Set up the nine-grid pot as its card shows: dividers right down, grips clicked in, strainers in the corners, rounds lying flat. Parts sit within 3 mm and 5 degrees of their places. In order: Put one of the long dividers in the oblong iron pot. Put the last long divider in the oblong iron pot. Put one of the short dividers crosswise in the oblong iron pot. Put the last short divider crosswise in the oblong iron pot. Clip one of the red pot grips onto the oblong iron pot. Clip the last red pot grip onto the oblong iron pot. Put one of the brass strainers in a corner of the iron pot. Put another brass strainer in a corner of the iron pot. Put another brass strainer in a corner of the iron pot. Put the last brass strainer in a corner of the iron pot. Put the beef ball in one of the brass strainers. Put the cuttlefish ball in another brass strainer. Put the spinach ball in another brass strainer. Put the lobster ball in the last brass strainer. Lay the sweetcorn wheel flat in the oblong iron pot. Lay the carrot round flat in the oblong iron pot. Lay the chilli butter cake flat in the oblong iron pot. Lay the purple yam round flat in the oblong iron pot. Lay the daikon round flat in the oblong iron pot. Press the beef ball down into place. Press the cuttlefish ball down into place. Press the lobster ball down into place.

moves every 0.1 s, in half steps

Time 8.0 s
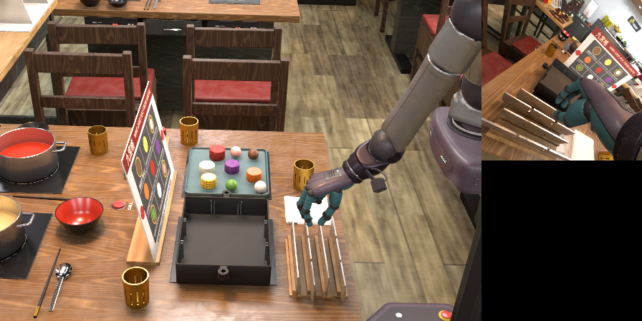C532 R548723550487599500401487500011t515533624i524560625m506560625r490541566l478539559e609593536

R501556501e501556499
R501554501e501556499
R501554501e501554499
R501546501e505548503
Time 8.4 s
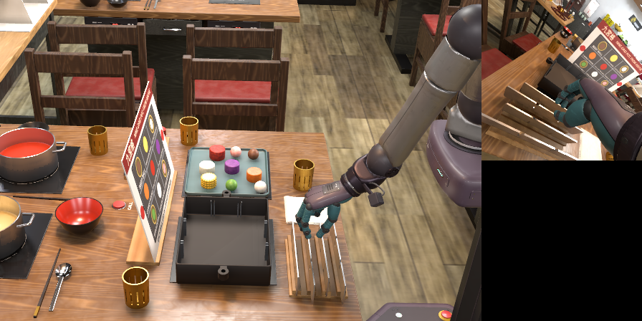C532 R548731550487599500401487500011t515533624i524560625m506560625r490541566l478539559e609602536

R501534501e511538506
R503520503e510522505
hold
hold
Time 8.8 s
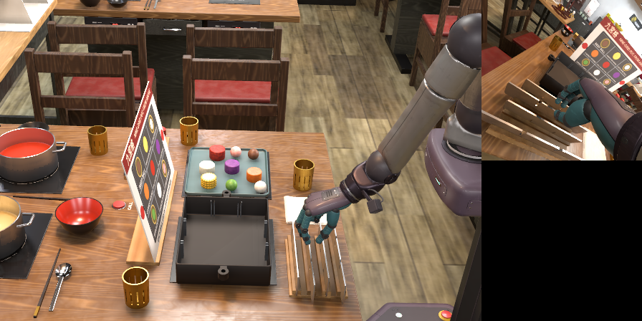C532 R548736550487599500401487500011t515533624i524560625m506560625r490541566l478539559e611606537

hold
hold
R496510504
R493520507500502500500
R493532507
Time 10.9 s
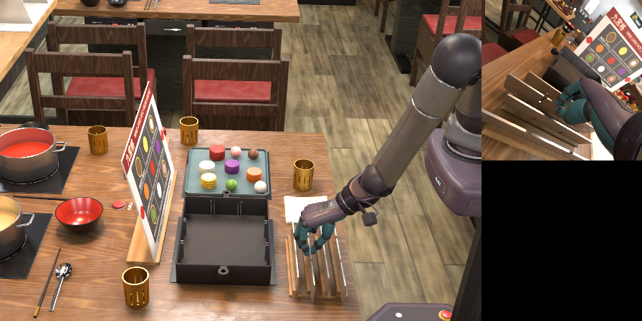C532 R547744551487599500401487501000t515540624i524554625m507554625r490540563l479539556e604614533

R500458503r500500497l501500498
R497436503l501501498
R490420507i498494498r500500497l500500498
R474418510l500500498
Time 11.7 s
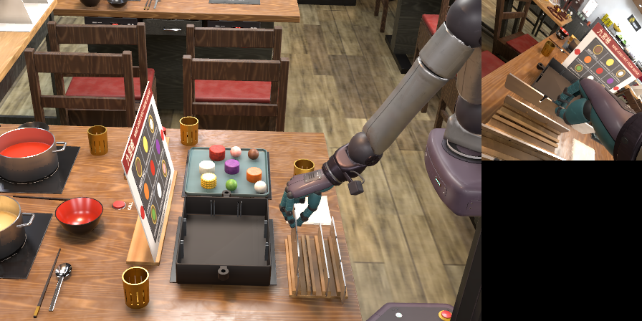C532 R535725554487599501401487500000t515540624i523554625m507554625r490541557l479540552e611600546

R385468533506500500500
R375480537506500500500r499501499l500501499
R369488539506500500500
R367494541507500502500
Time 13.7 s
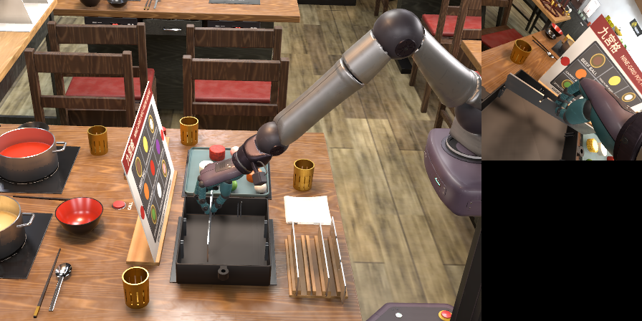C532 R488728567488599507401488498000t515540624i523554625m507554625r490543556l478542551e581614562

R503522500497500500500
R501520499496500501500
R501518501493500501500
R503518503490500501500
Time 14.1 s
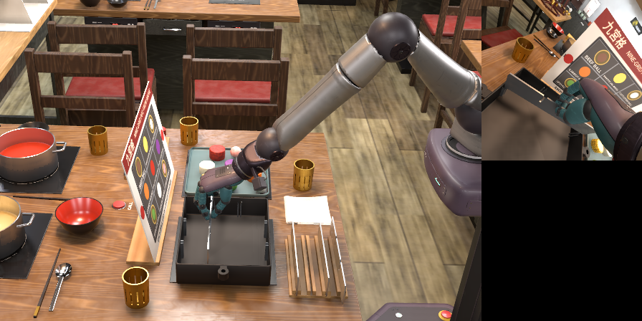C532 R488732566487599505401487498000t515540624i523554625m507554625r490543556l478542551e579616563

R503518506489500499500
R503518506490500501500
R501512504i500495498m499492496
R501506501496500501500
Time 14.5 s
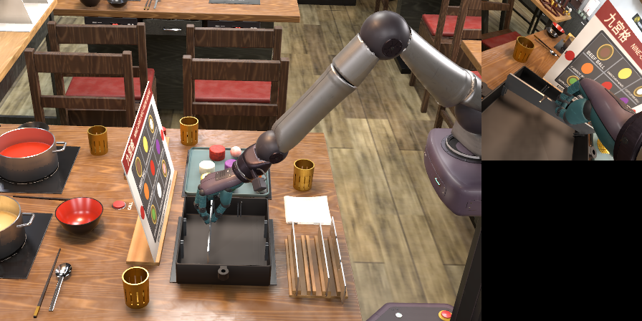C532 R488735567487599500401487499000t515540624i523554625m507554625r490543556l478542551e576617568

hold
hold
hold
R503512503
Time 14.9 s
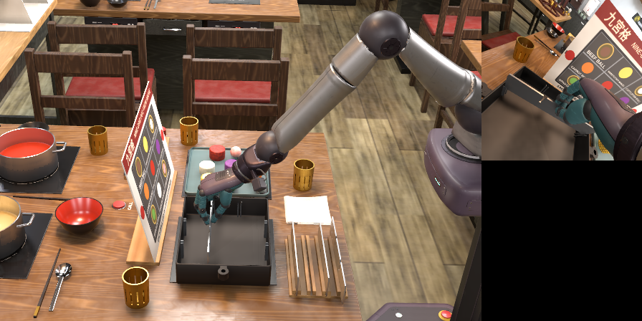C532 R488735567487599499401487499000t515540624i524554625m507553625r490543556l478542551e576617569

R503528503
R503542503
R501546501
R503536503
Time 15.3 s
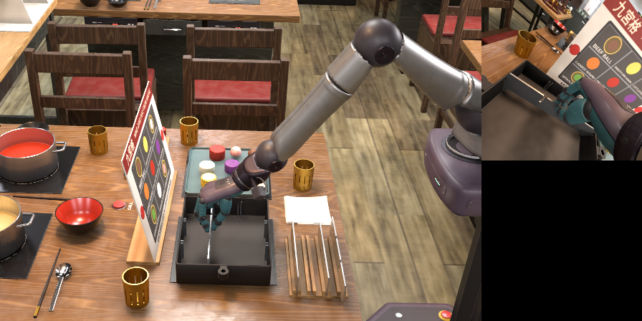C532 R488742567487599499401487499000t515540624i524554625m507553625r490543556l478542551e573621568

R503526503
hold
hold
R503500503
hold
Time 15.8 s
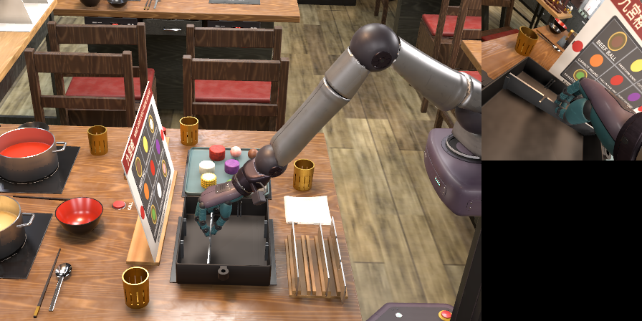C532 R488744567487599499401487499000t515540624i524554625m507553625r490543556l478542551e572624568

hold
R501502501t500506498i499498499m499496498
Rt499500500i500499500m500499500
Rt500498500i500502500m500502500
Rt500496500i500504500m500504500
Rt500496500i500505500m500505500
hold
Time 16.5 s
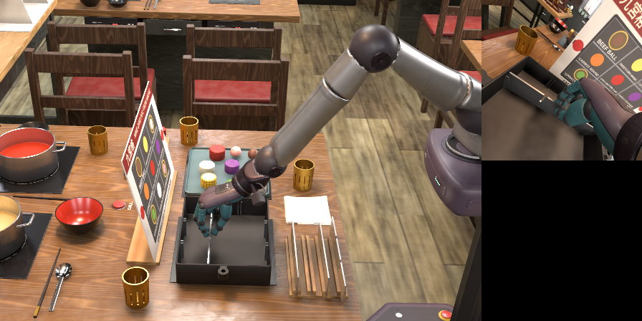C532 R488745567487599499401487499004t515537624i524557625m507556625r490543556l478542551e571624568

Rm500503500r500498503l500500503
Rt500499500r500496505l500499503
R503486503t500499500i499501500m499501500r500499505l501498506
R503468503r500499503l500499504
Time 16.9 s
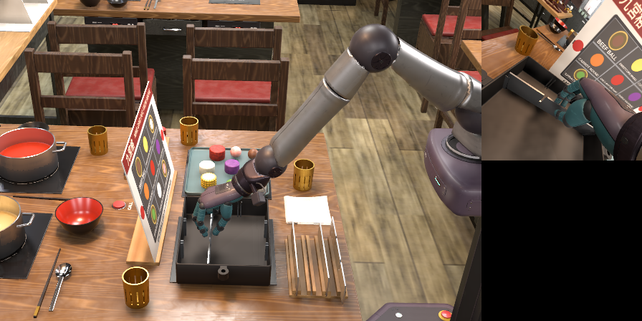C532 R488745567487599499401487499010t515535624i524560625m507560625r490540560l478540554e572624568

R516444499t500499500r500500502l500500503
R541424492r500500502l500500502
R573422483r500500502
R606436478r500500502
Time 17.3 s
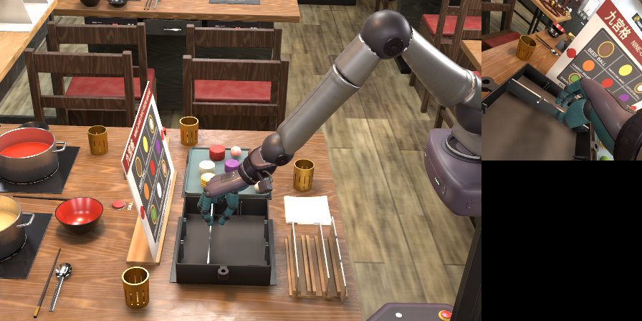C532 R491736566487599499401487499011t515534624i524560625m506560625r490541563l478540558e578615567

R626456473r500500502l501500501
R638474471r500500502
R642486470r500500502e581456441
R645494470501502499500l500499501e581466438
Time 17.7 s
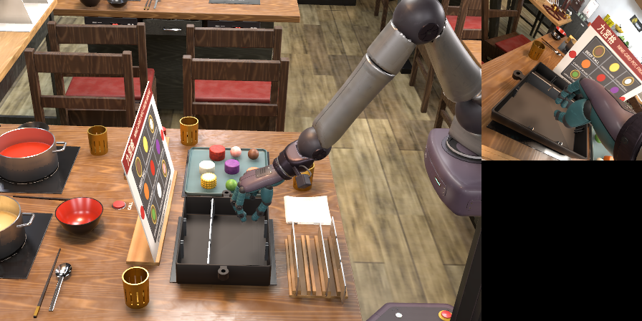C532 R513729561487599499401487499011t515534624i524560625m506560625r490541565l479540559e591605560

R645498470e581470441
R646500471e579474448
R645502473e578478449
R643506471500502500500
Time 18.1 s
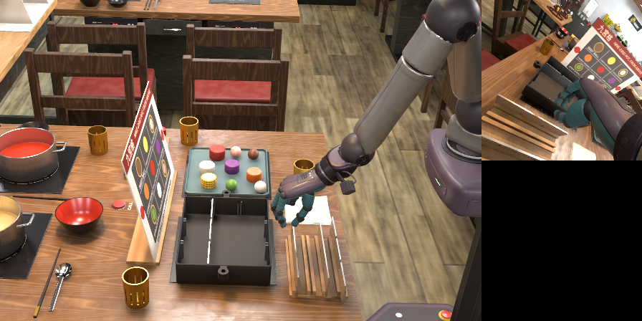C532 R537729557487599500401487500011t515534624i524560625m506560625r490540566l478539560e605600551

R640512471
R632522473
R610530479
R579538486
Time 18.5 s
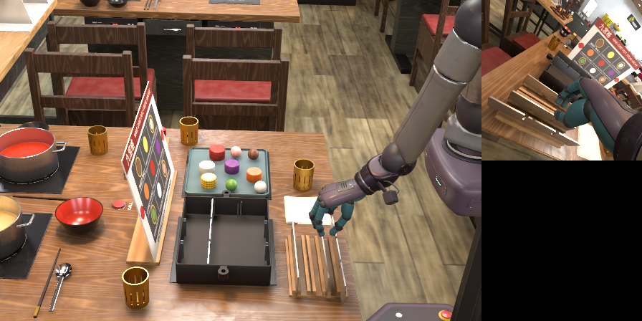C532 R558732552487599500401487501011t515534624i524560625m506560625r490540566l478539560e615600543

R546534494
R523522498
hold
hold
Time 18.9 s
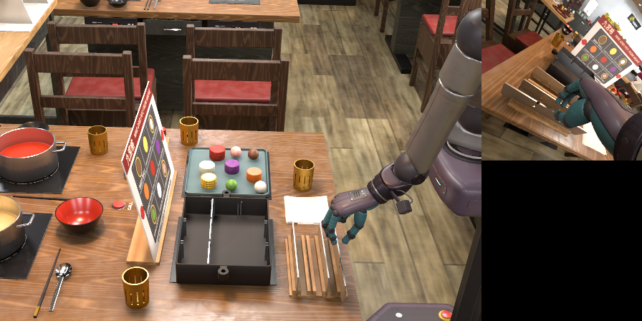C532 R564736551487599500401487501011t515534624i524560625m506560625r490540566l478539560e614604538

hold
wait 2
R500510500
R500522500
R500532500
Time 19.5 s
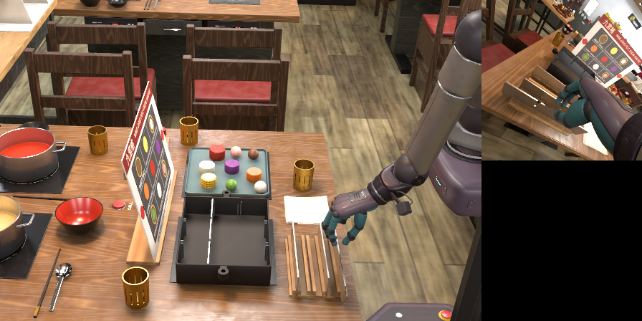C532 R564737551487599500401487501011t515534624i524560625m506560625r490540566l478539560e613605537

R500536500
R501532501
R503528503
hold
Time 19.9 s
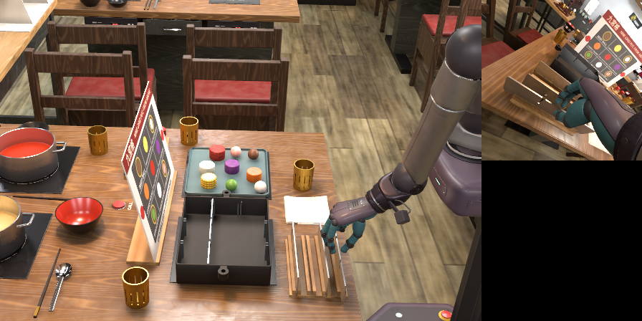C532 R564743551487599500401487500011t515534624i524560625m506560625r490540566l478539560e609611533

R501508501
hold
Rt500504500i500495500m500495500
hold
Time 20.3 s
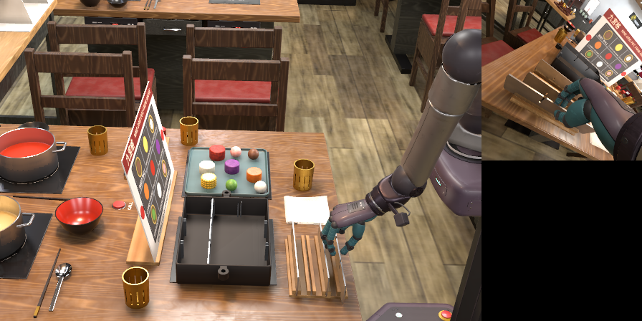C532 R564744551487599500401487500010t515534624i524560625m506559625r490540566l478539560e608612533

Rt500504500i500495500m500495500
Rt500504500i500494500m500495500
Rt500504500i500495500m500495500
Rt500501500i500497500m500498500
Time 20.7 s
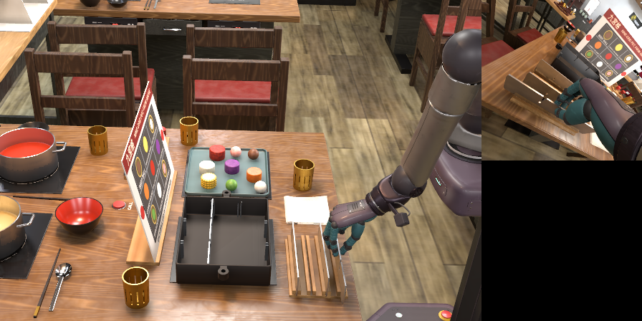C532 R564744551487599500401487500000t515538625i524553626m506553626r490540566l478539560e608612533

Rt501505498i499498498m500498498r500500499l500500499
Rt501511496i498496498m500496497r500500497l501500497
Rt502515494i498495497m499495496
Rt501513495r500500497l501501497
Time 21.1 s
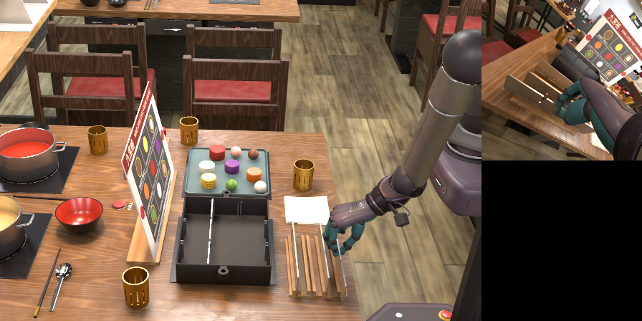C532 R564744551487599500401487500000t515539624i523553625m507553625r490540564l479539558e608612532

Rt501513495i499493497m499493497r500500497l501501497
hold
R501494501r500500497l500500498
R501478501r500500497l500500498
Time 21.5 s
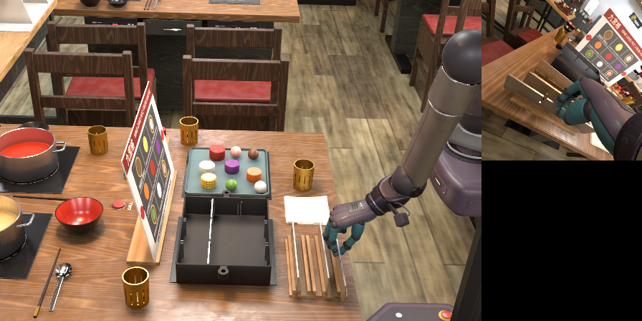C532 R564744551487599500401487500000t515540624i524553625m506553625r490540561l479540555e608612532

R501460501
R496438504r500501497l500501498
R490422507
R475418511
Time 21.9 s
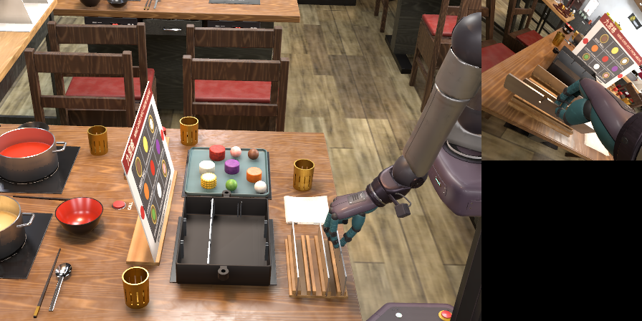C532 R563736551487599500401487500000t515540624i524553625m506553625r490541557l479541552e613604538

R460422515
R439436519501500499500r499501499l500501499
R424448523
R404460527504500499500
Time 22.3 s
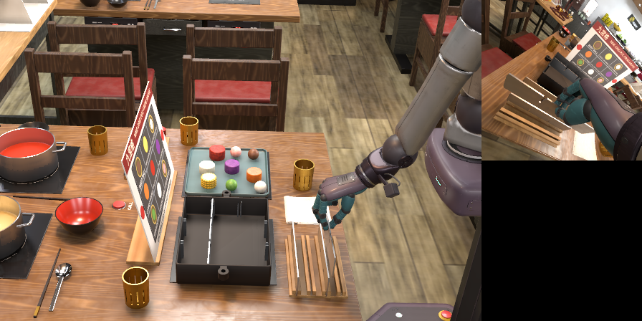C532 R554726553488599501401488500000t515539624i524553625m506553625r490542556l478542551e618595549

R388468533506500500500
R375478537507500502500
R369486539507500502500
R367494541507500502500
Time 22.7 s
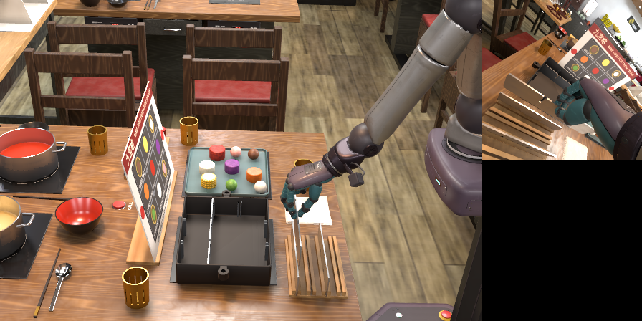C532 R535722558488599504401488500000t515539624i524553625m506553625r490542556l478542551e610596553

R367496541507500502500
R373500538
R383502535504500502500
R408504529
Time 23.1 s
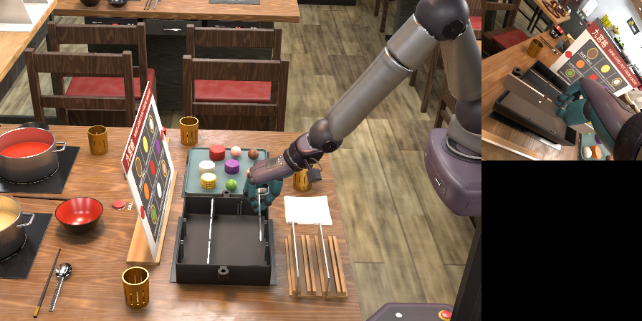C532 R514723564488599507401488499000t515540624i524553625m506553625r490542556l478542551e597602556

R434506522
R464504514
hold
hold
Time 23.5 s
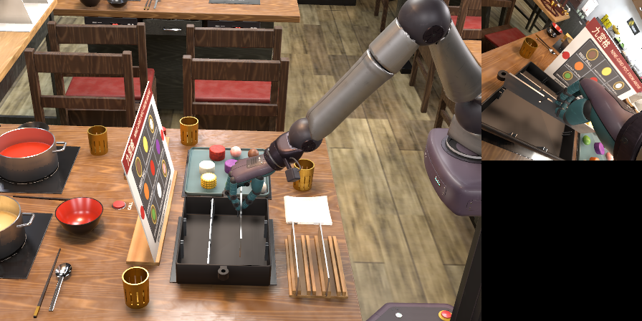C532 R505724566488599508401488500000t515540624i524553625m506553625r490542556l478542551e592605559

hold
hold
R500502500503500500500
R500506500507502499500
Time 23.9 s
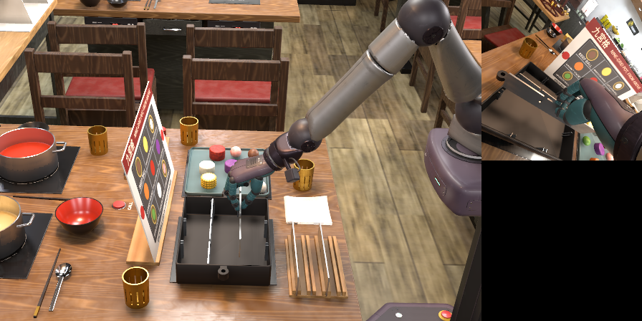C532 R505724566487599508401487499000t515540624i524553625m506553625r490542556l478542551e592605559

R500514497
R501520499
R501522501
R501524504
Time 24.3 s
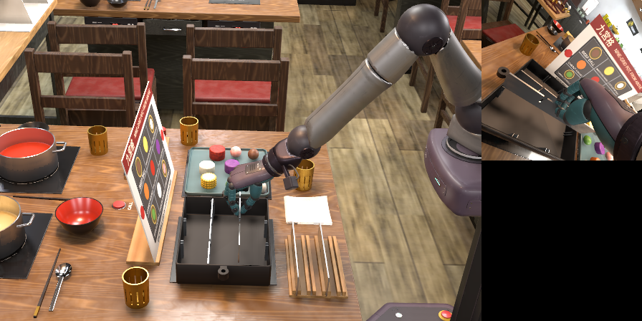C532 R505728566488599511401488500000t515540624i524553625m506553625r490542556l478542551e591608554

R501522501
R501518499497500500500
R503518500492500500500
R503516503489500499500
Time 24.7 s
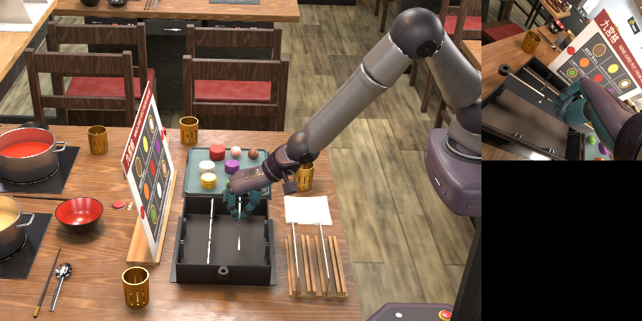C532 R505731566488599509401488500000t515539624i524553625m506553625r490542556l478542551e588610555

R503518506489500499500
R503518506490500501500
R503514503
hold
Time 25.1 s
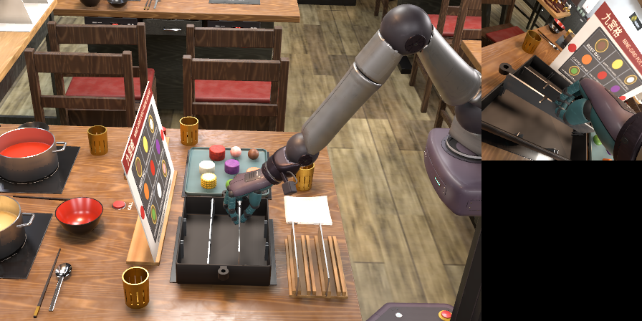C532 R505735567488599504401488501000t515539624i524553625m506553625r490542556l478542551e584611561

hold
hold
hold
R501512501
R503528503i498494498m500492495r500501500
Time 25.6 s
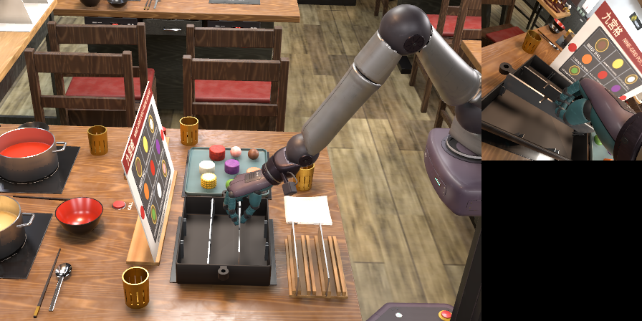C532 R505735567488599504401488501000t515539624i524553625m506553625r490542556l478542551e584611561

R503542503
R501546504
R500536503
R501526504e483524493
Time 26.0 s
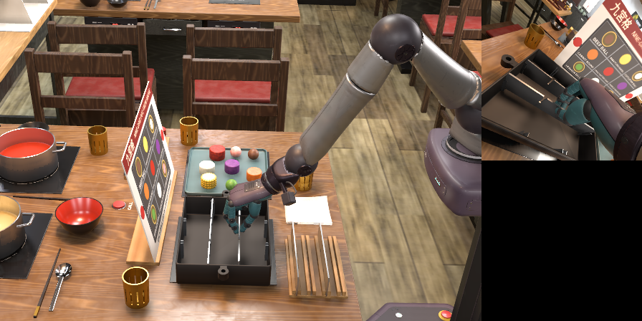C532 R505742567488599504401488501000t515539624i523552625m507552625r490543556l478542551e580616560

R503514503e490516495
Re496508498
hold
hold
hold
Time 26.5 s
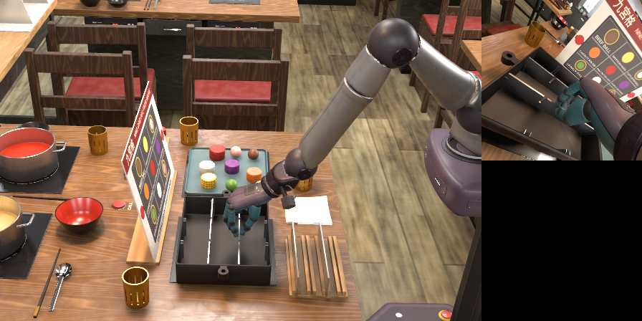C532 R505744567488599504401488501000t515539624i523552625m507552625r490543556l478542551e579618560

R501502501t501507498i500498499m499497498
Rt500499500i500499500m500499500
Rt500498500i500502500m500502500
Rt500496500i500504500m501504500
Rt500496500i500505500m500505500
Rt500497500
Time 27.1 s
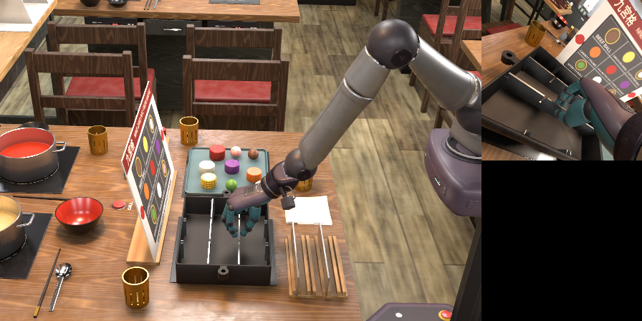C532 R505745567488599504401488501007t515535624i523557625m507557625r490543556l478542551e578618560

Rt500499500i500504500m500504500r500499504l500499501
Rm499503500l501498505
R503486503r500497504l500499504
R503466503t500499500r500499505l500499503
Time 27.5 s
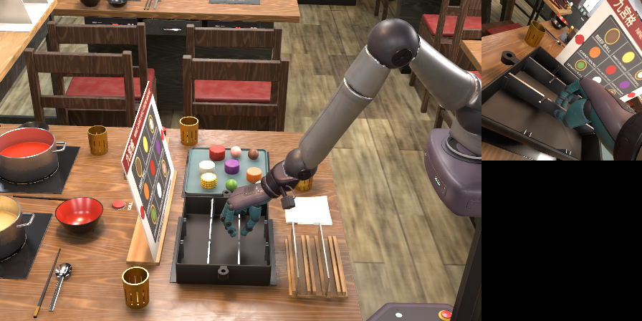C532 R505744567488599504401488501011t515534624i523560625m506560625r490540561l478540555e579618560

R520448493r500499505l501498503
R554440476497498500500l501498503
R589450458
R616466447496498501500r500500501e578452452
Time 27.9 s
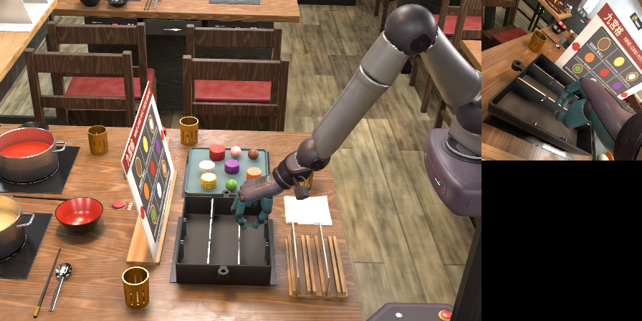C532 R513735563488599503401488500012t515533624i523560625m506561625r490540565l479538558e586610559

R627484440496498501500r500500501l500501501
R628496442496500501500
R612504451496500501500l500501501
R587510462
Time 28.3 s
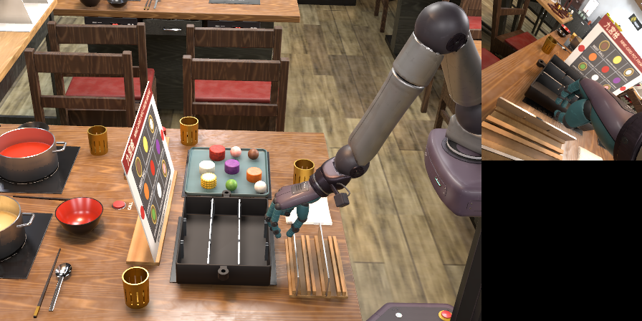C532 R533735554487599500401487500012t515533624i523560625m506560625r490540566l478539559e598605550

R558510478
R532508488
hold
hold
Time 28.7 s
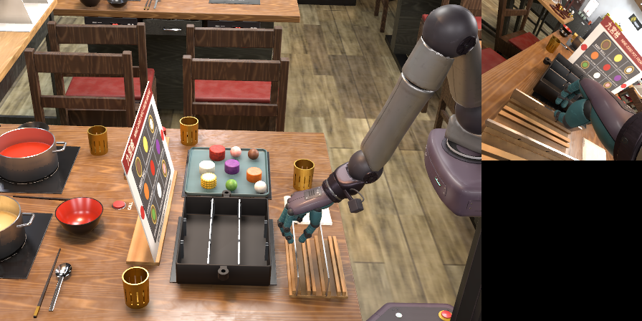C532 R538736551487599500401487500012t515533624i523560625m506560625r490540566l478539559e601606546

hold
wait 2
R501510501
R501522501
R501532501
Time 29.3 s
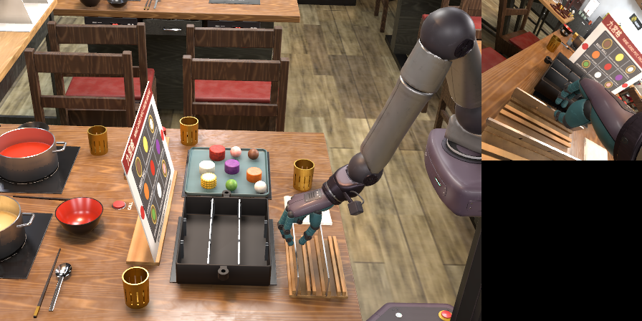C532 R538738551487599500401487500012t515533624i523560625m506560625r490540566l478539559e600607546

R500536500
R501532501
R501526501
R503516503
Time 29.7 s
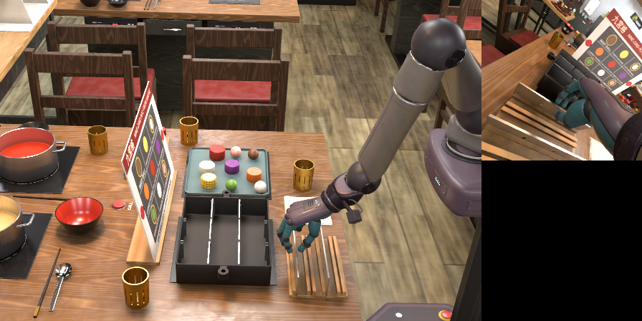C532 R538743551487599500401487500012t515533624i523560625m506561625r490540566l478539559e596611544

hold
hold
R501500501t500504500i500496500m500496500
hold
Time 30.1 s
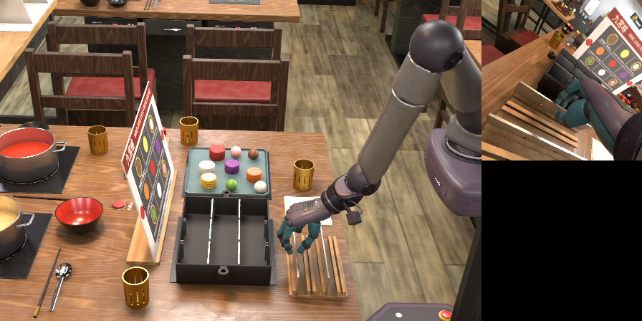C532 R538744551487599500401487500011t515534624i523559625m506560625r490540566l478539559e595612543

Ri500496500m500496500
Rt500503500i500495500m500496500
Rt500503500m500496500
Ri500495500m500496500
